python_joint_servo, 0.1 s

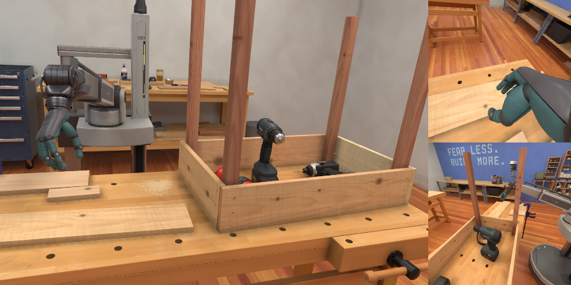R joints 10 104 194 2 -73 42, 805 -93 176, 11 43 -90, 72 -66 -22, 45, tips 15 18 122, 21 78 123, 4 78 123, -12 78 120, -28 80 107. Torso joints 568. Camera 1711 -1 508, -91 30 -30, 30 95 7
arm.servo_j([0.178, 1.822, 0.194, 0.042, -1.270, 0.736])
arm.gripper.move(0.045)
arm.move_thumb(0.015, 0.018, 0.122)
arm.move_index(0.021, 0.078, 0.123)
arm.move_middle(0.004, 0.078, 0.123)
arm.move_ring(-0.012, 0.078, 0.120)
arm.move_little(-0.028, 0.080, 0.107)
torso.move(0.568)

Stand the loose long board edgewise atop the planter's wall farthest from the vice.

arm.servo_j([0.180, 1.771, 0.227, 0.108, -1.257, 0.576])
arm.move_middle(0.004, 0.077, 0.123)
